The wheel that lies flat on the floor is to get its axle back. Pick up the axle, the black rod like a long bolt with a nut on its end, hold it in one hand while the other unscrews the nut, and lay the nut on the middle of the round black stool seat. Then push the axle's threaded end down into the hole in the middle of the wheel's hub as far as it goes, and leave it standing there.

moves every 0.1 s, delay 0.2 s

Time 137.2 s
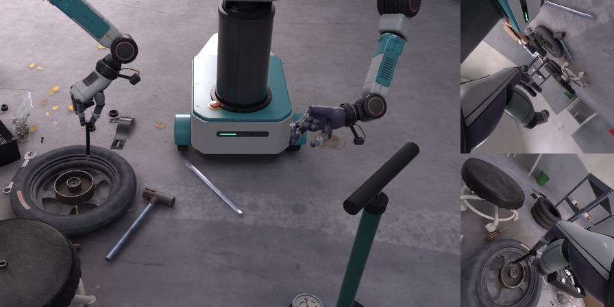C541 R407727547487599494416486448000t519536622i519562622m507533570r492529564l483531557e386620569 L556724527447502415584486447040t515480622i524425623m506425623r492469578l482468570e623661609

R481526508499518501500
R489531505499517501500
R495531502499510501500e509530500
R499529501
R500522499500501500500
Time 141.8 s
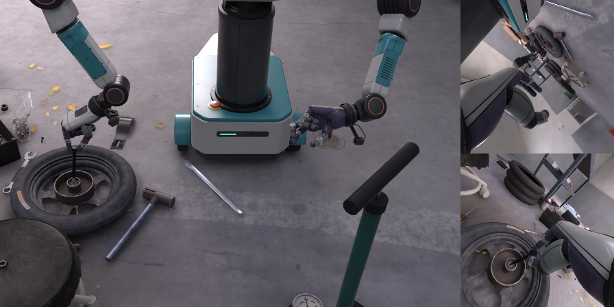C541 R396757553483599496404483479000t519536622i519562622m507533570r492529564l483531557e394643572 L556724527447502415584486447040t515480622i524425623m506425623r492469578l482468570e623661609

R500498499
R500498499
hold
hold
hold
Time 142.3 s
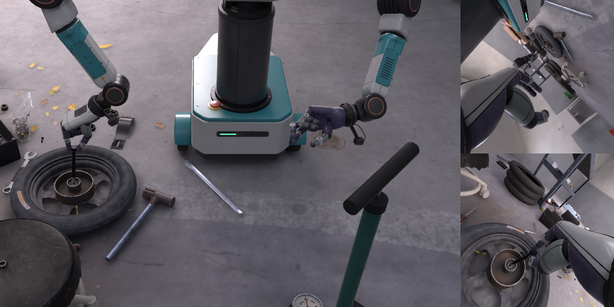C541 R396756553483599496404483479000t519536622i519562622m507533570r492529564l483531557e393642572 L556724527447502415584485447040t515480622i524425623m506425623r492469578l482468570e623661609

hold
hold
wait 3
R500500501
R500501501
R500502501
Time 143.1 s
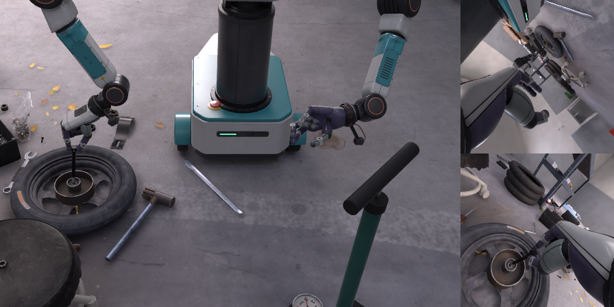C541 R396756553483599496404483479000t519536622i519562622m507533570r492529564l483531557e393643572 L556724527447502415584485447040t515480622i524425623m506425623r492469578l482468570e623661609

hold
R500501500
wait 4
R500499500
R500498500
R500498499
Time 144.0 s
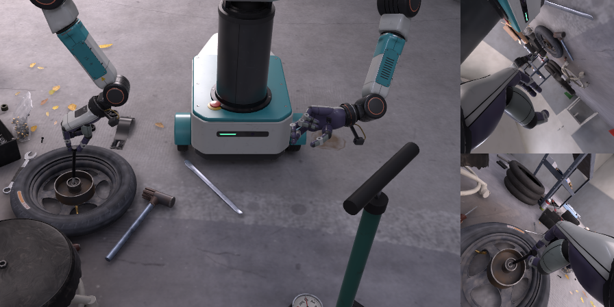C541 R396757553483599496404483479000t519536622i519562622m507533570r492529564l483531557e394643572 L556724527447502415584486447040t515480622i524425623m506425623r492469578l482468570e623661609

hold
R500500500
hold
hold
hold
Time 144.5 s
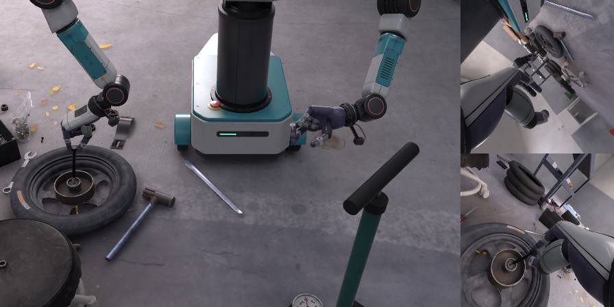C541 R396757553483599496404483479000t519536622i519562622m507533570r492529564l483531557e394643572 L556724527447502415584486447040t515480622i524425623m506425623r492469578l482468570e623661609

hold
hold
hold
hold
hold
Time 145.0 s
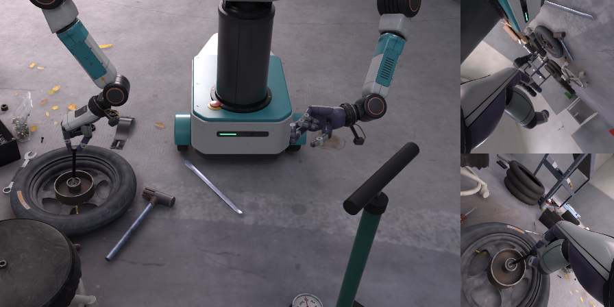C541 R396757553483599496404483479000t519536622i519562622m507533570r492529564l483531557e394643572 L556724527447502415584485447040t515480622i524425623m506425623r492469578l482468570e623661609

hold
R500500500
hold
R500500500
R500500500
hold
R500501500
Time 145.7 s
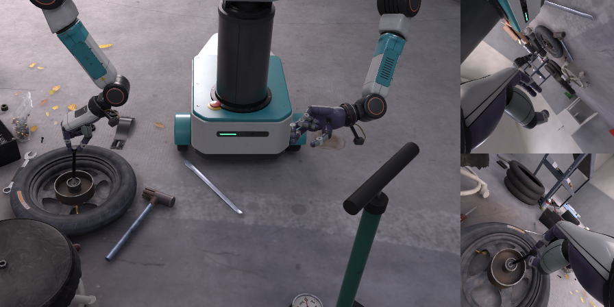C541 R396757553483599496404483479000t519536622i519562622m507533570r492529564l483531557e394643572 L556724527447502415584485447040t515480622i524425623m506425623r492469578l482468570e623661609

hold
hold
R500500500
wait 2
R499499500
R498499499501500498500
R496500498501500497500
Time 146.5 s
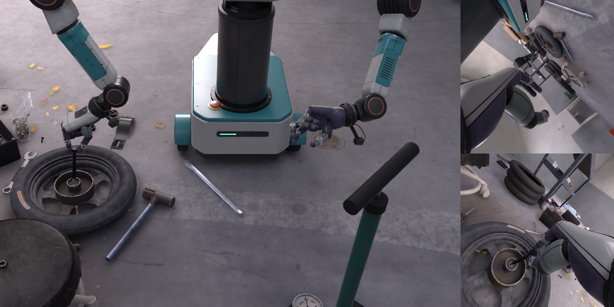C541 R396758553483599496404483479000t519536622i519562622m507533570r492529564l483531557e394644572 L556724527447502415584485447040t515480622i524425623m506425623r492469578l482468570e623661609

R495500498501500496500
R494500498502500495500
R494499497502500495500
R493500497502500495500
R494501498502500496500
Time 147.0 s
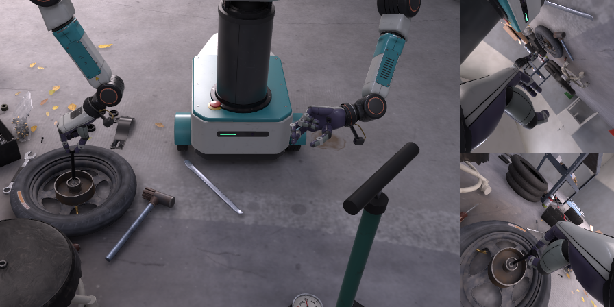C541 R394758552490600499403490479000t519536622i519562622m507533570r492529564l483531557e392639571 L556724527447502415584485447040t515480622i524425623m506425623r492469578l482468570e623661609

R495501498501500497500
R496501498501500497500
hold
hold
R500499500
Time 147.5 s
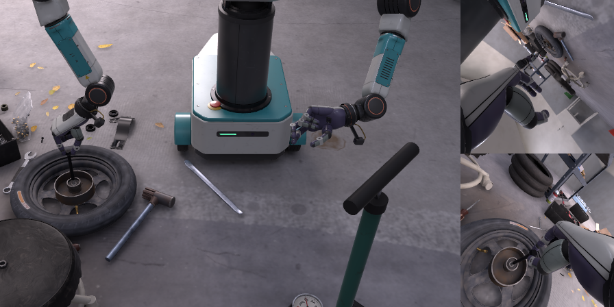C541 R392759551497600502402498478000t518536622i519562622m507533570r492529564l483531557e391637570 L556724527447502415584485447040t515480622i524425623m506425623r492469578l482468570e623661609

hold
R500500500
R500505500
R500509500
R500511500
R500511500
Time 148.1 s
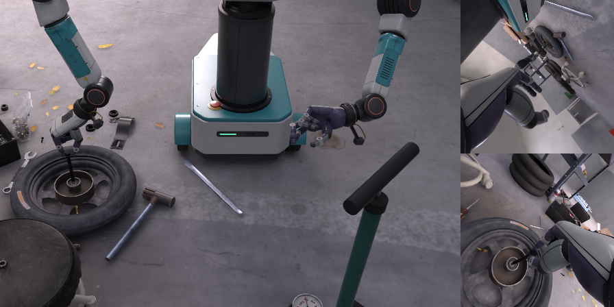C541 R392761551497600502402498478000t518536622i519562622m507533570r492529564l483531557e392639571 L556724527447502415584485447040t515480622i524425623m506425623r492469578l482468570e623661609

R500511500e505509497
R500511500
R500510500
R500509501
R499507500
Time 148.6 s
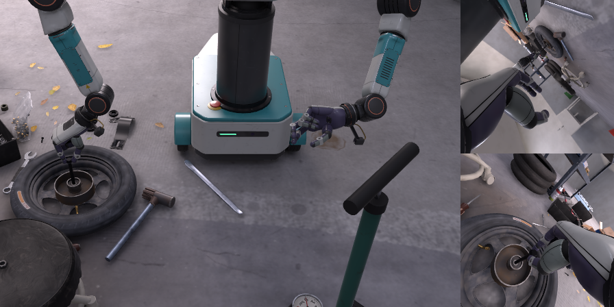C541 R392768551497600502402498478000t518536622i519562622m507533570r492529564l483531557e394644570 L556724527447502415584486447040t515480622i524425623m506425623r492469578l482468570e623661609

R500504500
R500501500
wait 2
Rt500511496i500489497r500500499
Rt500499500i500499500r500500501l500500501
Ri500501500r499500500l499500500
Rr500500499l500500499
Rt500500499r500500499l501500500
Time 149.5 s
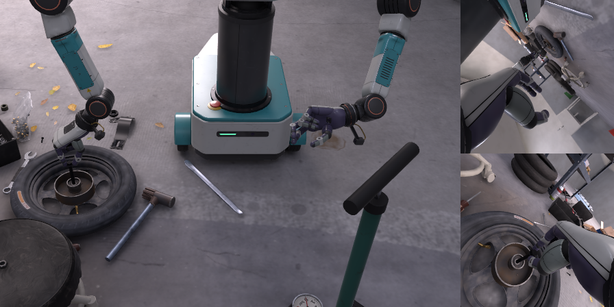C541 R391769551497600502402498478000t518534622i519564623m507533570r492529565l482531557e395646570 L556724527447502415584486447040t515480622i524425623m506425623r492469578l482468570e623661609

Rt500499500i500501500l501500500
R500500500t500495500i500505501m500500501r500500501l500500501
Rt499489500i499510500m500501508r500501507l500500506
Rt498491500i497507500m500502509r500501506l500500505
Rt498495500i497503500m500502509l500501507
Rt498499500i498499500m500502508r499502507l500501507
Rr499501503l500501504
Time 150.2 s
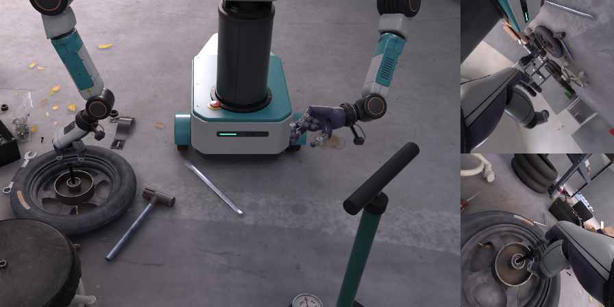C541 R391770551497600502402498478014t517524622i517572623m507534578r492530570l483531561e396646570 L556724527447502415584486447040t515480622i524425623m506425623r492469578l482468570e623661609

R500497500t499498500i499501500m500501505r499501503l500501503
R500492500t499495500i499505500r500501503l500501502
R499487500t500492500i500508500
R499484500t500493500r500500502l500500502
R501479501l500500503
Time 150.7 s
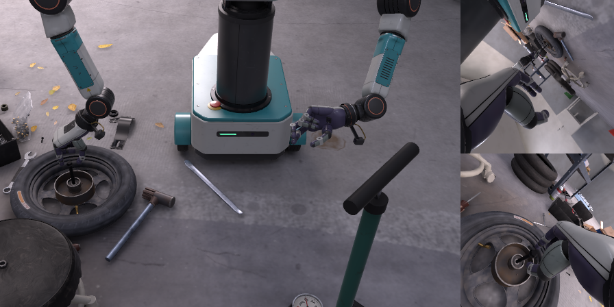C541 R391767551497600502402498478022t515519622i515576623m507536586r492532577l482532568e394644570 L556724527447502415584485447040t515480622i524425623m506425623r492469578l482468570e623661609

R502472501
R506466502499500502500
R511460503498500507500
R515458504498499510500
R517460505498499510500
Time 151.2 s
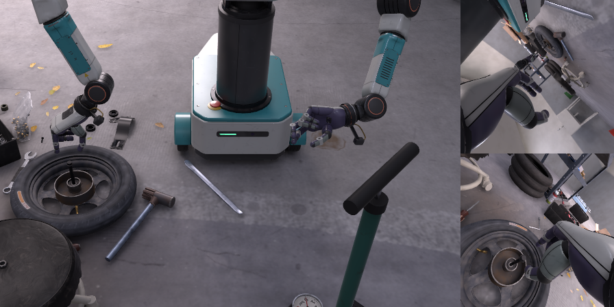C541 R394750552492600500403493478028t515515622i515579623m507536586r491531579l482532570e389632570 L556724527447502415584485447040t515480622i524425623m506425623r492469578l482468570e623661609

R516465505498500509500
R515470504498500508500
R513474503498500507500
R511477503498500507500
R508483502498500505500
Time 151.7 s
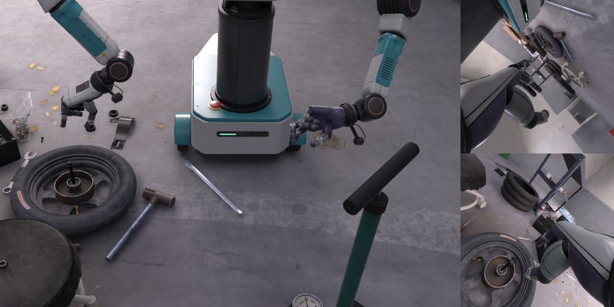C541 R402732554477597497405477478028t515515622i515579623m507536586r491531579l482532570e388629571 L556724527447502415584486447040t515480622i524425623m506425623r492469578l482468570e623661609

R505492501
hold
hold
hold
hold
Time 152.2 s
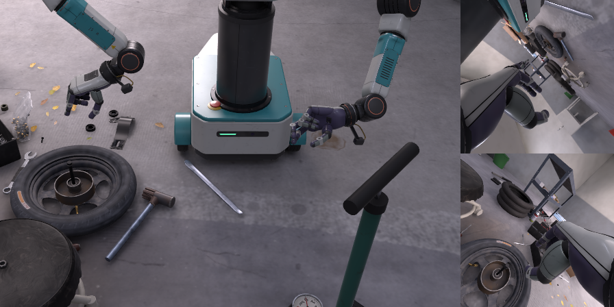C541 R404727554472596496406472478028t515515622i515579623m507536586r491531579l482532570e388629571 L556724527447502415584486447040t515480622i524425623m506425623r492469578l482468570e623661609

hold
hold
hold
hold
hold
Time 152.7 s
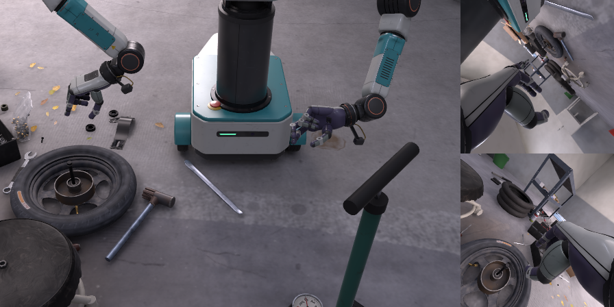C541 R404727554472596496406472479028t515515622i515579623m507536586r491531579l482532570e388629571 L556724527447502415584485447040t515480622i524425623m506425623r492469578l482468570e623661609

hold
hold
hold
hold
hold
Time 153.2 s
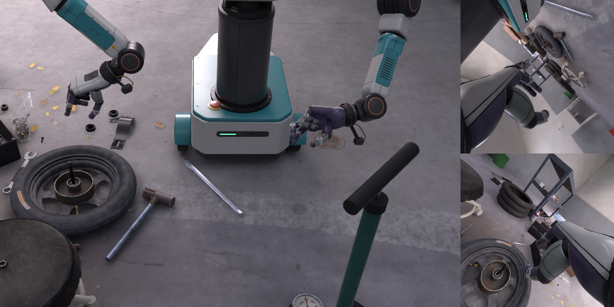C541 R404727554472596496406472479028t515515622i515579623m507536586r491531579l482532570e388629571 L556724527447502415584485447040t515480622i524425623m506425623r492469578l482468570e623661609

done
